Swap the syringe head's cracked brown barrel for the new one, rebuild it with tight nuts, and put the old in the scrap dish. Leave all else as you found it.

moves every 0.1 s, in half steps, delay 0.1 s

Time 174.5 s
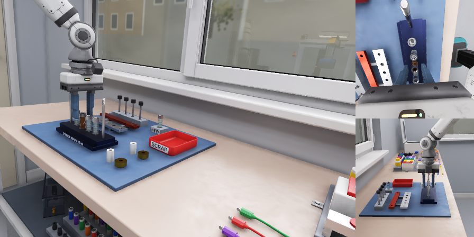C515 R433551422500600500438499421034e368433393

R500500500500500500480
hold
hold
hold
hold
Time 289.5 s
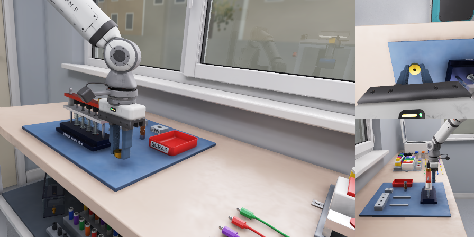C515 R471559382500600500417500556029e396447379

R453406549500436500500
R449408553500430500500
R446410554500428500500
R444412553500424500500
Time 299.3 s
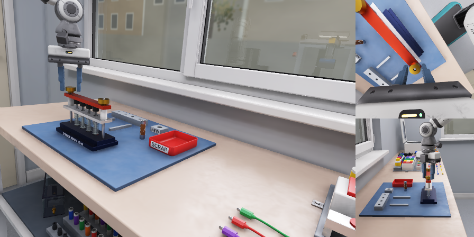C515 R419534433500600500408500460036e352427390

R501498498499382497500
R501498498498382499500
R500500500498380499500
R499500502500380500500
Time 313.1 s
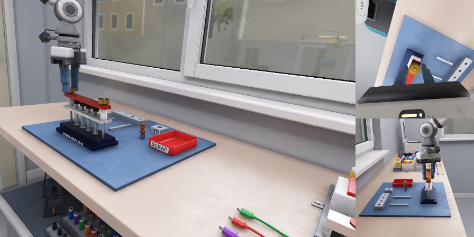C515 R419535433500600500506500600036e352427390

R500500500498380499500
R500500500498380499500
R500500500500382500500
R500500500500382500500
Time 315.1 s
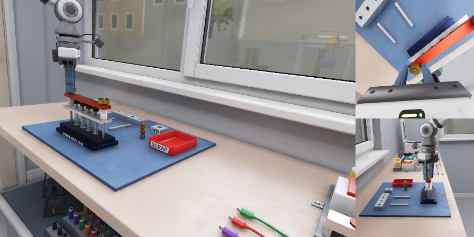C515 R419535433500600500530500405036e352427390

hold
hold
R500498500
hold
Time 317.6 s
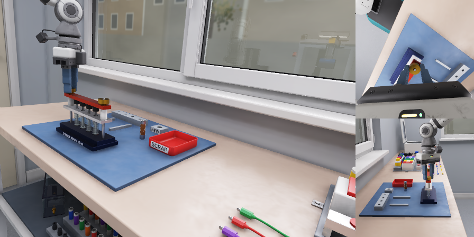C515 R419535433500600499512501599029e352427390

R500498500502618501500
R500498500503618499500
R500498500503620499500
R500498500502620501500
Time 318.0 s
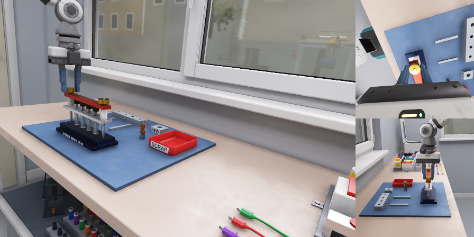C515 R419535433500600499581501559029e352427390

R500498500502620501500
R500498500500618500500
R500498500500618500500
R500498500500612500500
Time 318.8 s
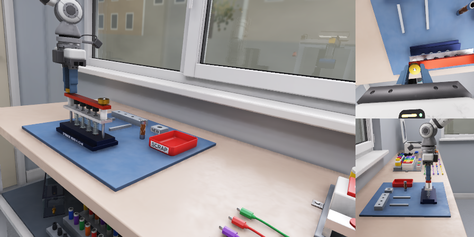C515 R419535433500600500575500434028e352427390

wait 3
R500496500
hold
hold
R500496500500500500510
R500496500500500500507
hold
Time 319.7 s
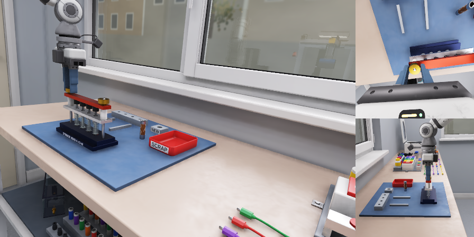C515 R419535433500600500575500433035e352427390

hold
R500502500500476500500
R500500500500434500500
R500500500500400500500
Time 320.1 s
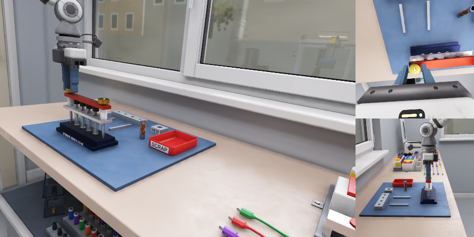C515 R419535433500600500581500442035e352427390

R500500500500388500500
R500500500500386500500
R500500500500386500500
R500500500500386500500
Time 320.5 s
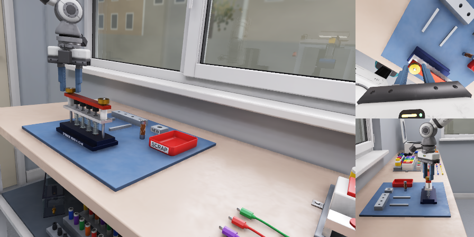C515 R419535433500600500599500514035e352427390

R500500500498386499500
R500500500499386497500
R500498500501386498500
R498498499500386500500
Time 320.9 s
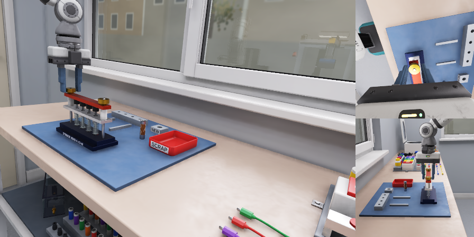C515 R419535433501600500560500580035e352427390

R498500499498386499500
R500500500498386499500
R500500500500386500500
R500500500500386500500
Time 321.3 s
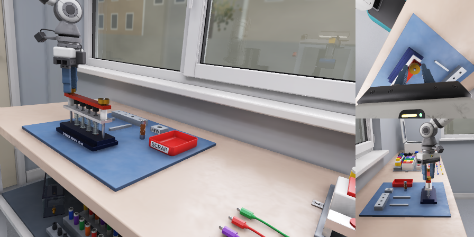C515 R419535433500600500486500599035e352427390

R500500500498386499500
R500500500498410499500
R500500500500452500500
hold
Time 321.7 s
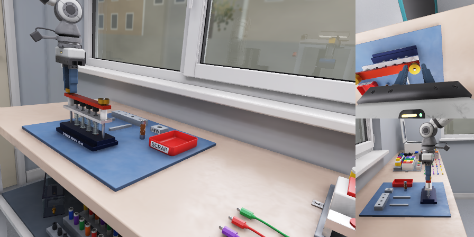C515 R419535433500600500427500568035e352427390

hold
R500498500500500500464
hold
hold
hold
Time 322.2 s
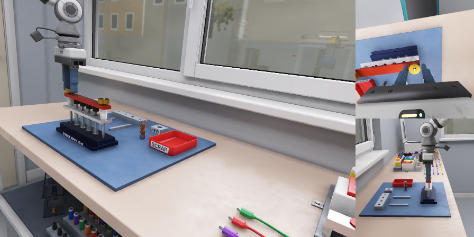C515 R419535433500600500425500566032e352427390

R500500500
hold
R500500500500524500500
R500500500500566500500
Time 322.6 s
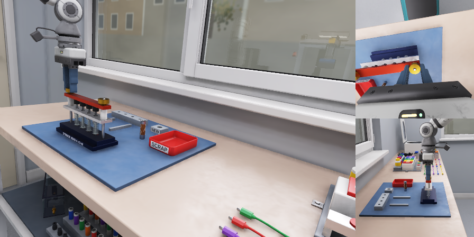C515 R419535433500600500426500567029e352427390

R500500500500598500500
R500500500500610500500
R500500500502612501500
R500500500502614501500
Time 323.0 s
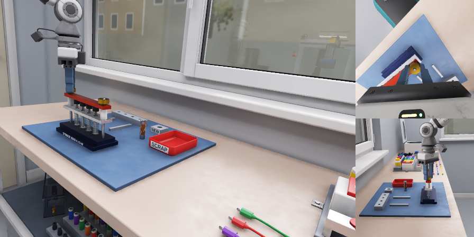C515 R419535433500600500482500598029e352427390

R500500500502614501500
R500500500502614501500
R500500500502614501500
R500500500502614501500
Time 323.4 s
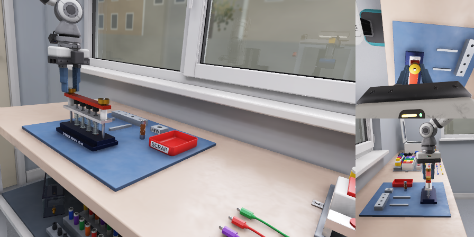C515 R419535433500600499556500583029e352427390

R500500500502600501500
R500500500502574501500
R500500500502552501500
R500500500500544500500
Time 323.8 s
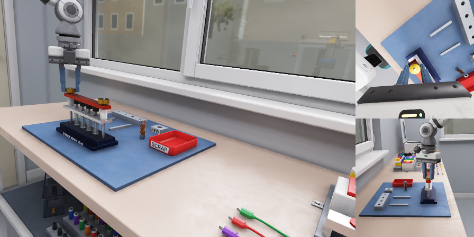C515 R419535433500600500594500535028e352427390

R500500500500544500500
R500500500500544500500
R500500500500542500500
R500500500500542500500
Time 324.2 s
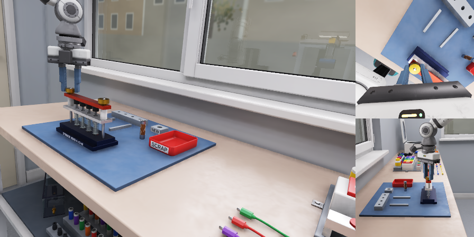C515 R419535433500600500600500505028e352427390

R500500500500534500500
R500500500500520500500
hold
hold
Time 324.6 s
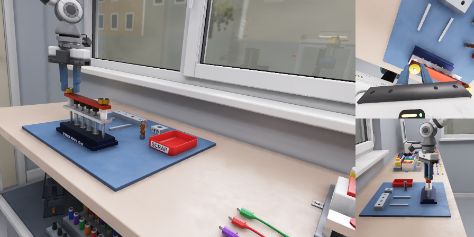C515 R419535433500600500599500486028e352427390

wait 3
R500502500
hold
hold
R500502500500520500500
R500502500500538500500
R500502500500550500500
R500502500500548500500
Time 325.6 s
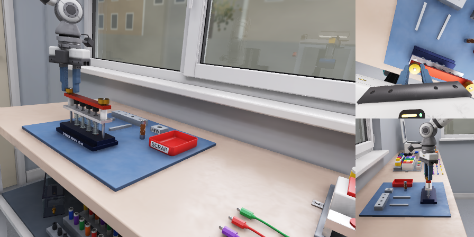C515 R419535433500600500597500475028e352427390

R500502500500532500500
hold
hold
hold
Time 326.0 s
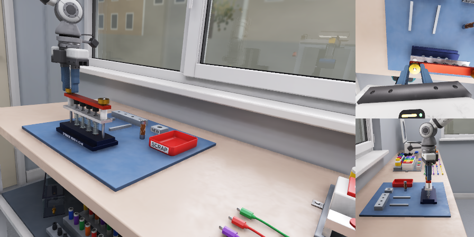C515 R419535433500600500589500455028e352427390

R500502500500502500514
hold
hold
hold
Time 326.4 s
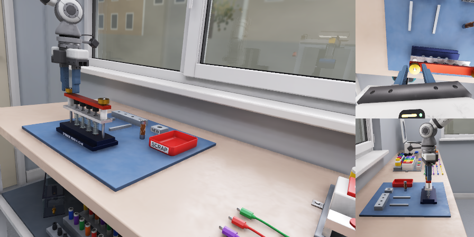C515 R419535433500600500589500454041e352427390

hold
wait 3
R500482500
R501468498500496500500
R511462490501466498500
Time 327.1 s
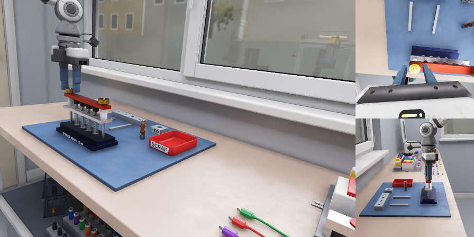C515 R419533433500600500589500454042e352427390

R525470479500432500500
R538482471500406500500
R541492469500396500500
R539500468498392499500
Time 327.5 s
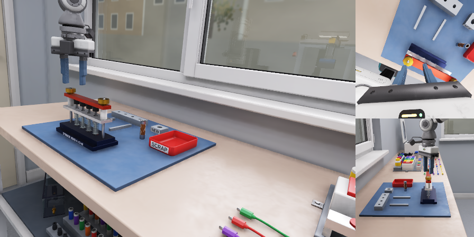C515 R424528429500600500600500500042e351427388

R539502468498390499500
R539502468498388499500
R542500467500388500500
R542500467500388500500
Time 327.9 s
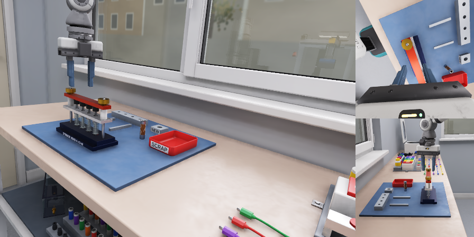C515 R432528423500600500572500569042e356428388

R541502469498388499500
R541502469499388497500
R539502468499390497500
R542500467500390500500
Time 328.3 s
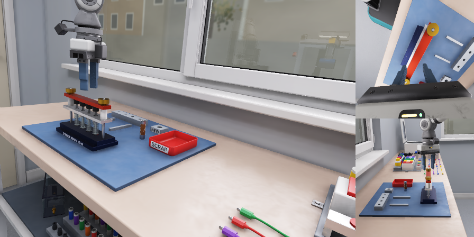C515 R441528416500600500504500600042e361429388

R542500467498388499500
R541500469498388499500
R539502468499392497500
R533502471498406499500
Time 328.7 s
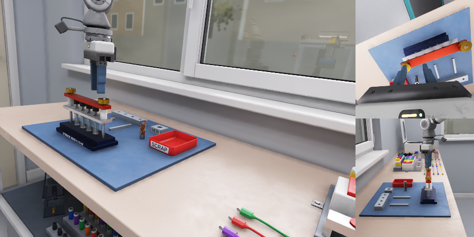C515 R449528410500600500434500575042e366431387

R528502478498424499500
R515502487500454500500
hold
hold
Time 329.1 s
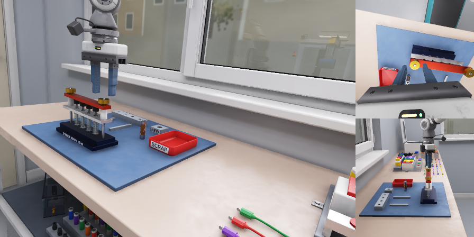C515 R454529406500600500408500539042e371433386

R499498502
hold
R500510500
R498530499
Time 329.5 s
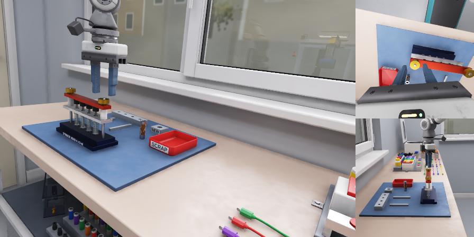C515 R454529406500600500408500539042e370433386

R498536499
R500526500
R500510500
hold
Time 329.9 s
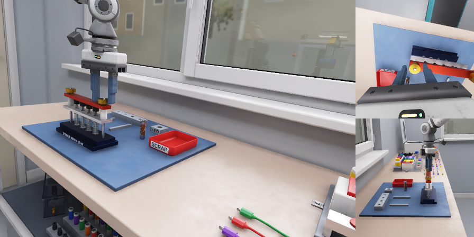C515 R453535406500600500408500539042e372434387

hold
R500500500500500500460
R500500500500500500460
R500500500500500500460
R500500500500500500462
hold
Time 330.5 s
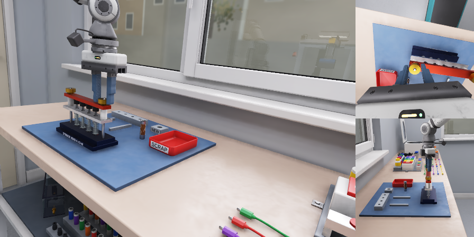C515 R453535406500600500408500539029e373434387

hold
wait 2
R500500500500542500500
R500500500500586500500
R500500500500612500500
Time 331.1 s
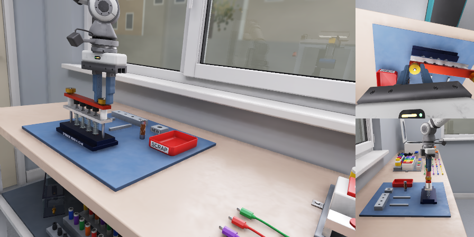C515 R453535406500600500412500547028e373434387

R500500500500614500500
R500500500502614501500
R500500500502614501500
R500500500502614501500
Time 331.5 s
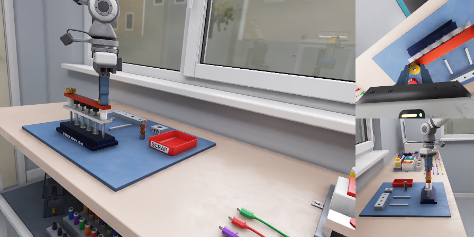C515 R453535406500600500469500595028e373434387

R500500500502614501500
R500500500502614501500
R500500500502610501500
R500500500500588500500
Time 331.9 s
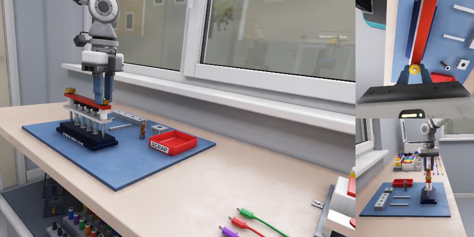C515 R453535406500600500545500589028e373434387

R498500499500562500500
R498500499500548500500
R498500499502546501500
R498500499502546501500
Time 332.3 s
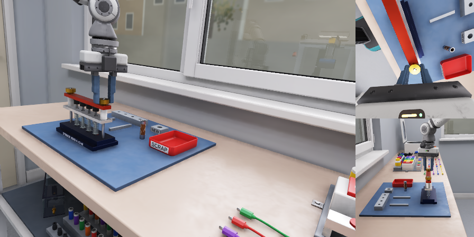C515 R453535406500600500582500558028e373434387

R498500499500544500500
R498500499500544500500
R498500499500542500500
R498500499500528500500
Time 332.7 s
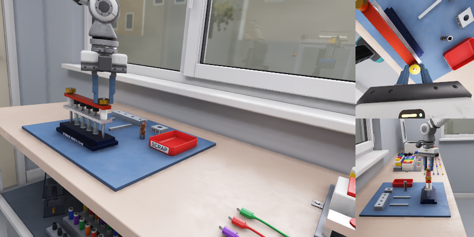C515 R453535406500600500595500531028e373434387

hold
R498500499500504500500
hold
hold
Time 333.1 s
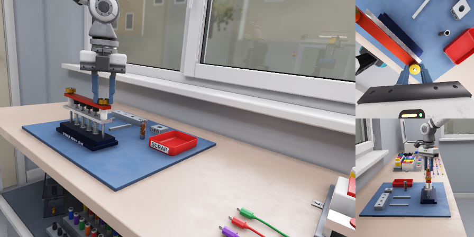C515 R453535406500600500598500519028e373434387

R498498499500500500514
hold
hold
hold
hold
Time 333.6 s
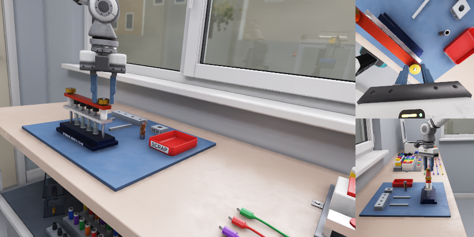C515 R453535406500600500598500519038e372434387

hold
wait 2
R500484500
R496470503500498500500
R478464518500488500500
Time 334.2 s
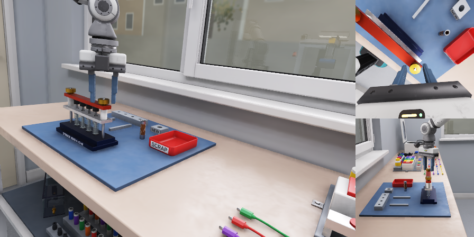C515 R453534406500600500598500519042e372433387

R454470536500474500500
R433482553500460500500
R424494559500454500500
R421502565500452500500
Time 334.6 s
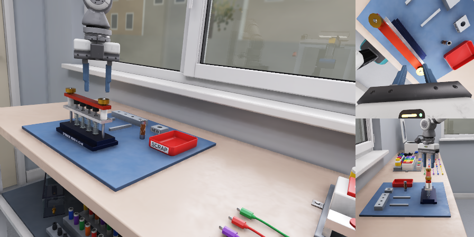C515 R446528412500600500594500534042e364430387

R421502565500452500500
R421502565502454501500
R423502561502454501500
R433504553500460500500
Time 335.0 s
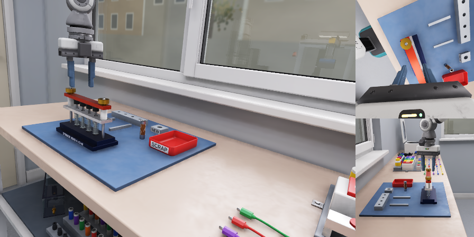C515 R430528425501600500578500563042e355428388

R448502540500470500500
R472502522501484503500
hold
hold
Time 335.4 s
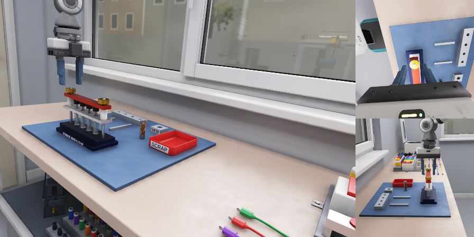C515 R419529433500600500562500578042e349427389

R500500500500500500500
hold
R500510500
R499528502
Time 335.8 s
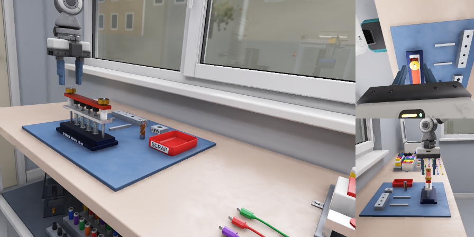C515 R419529433500600500562500579042e350427389

R497534501
R497524501
R500510500
hold
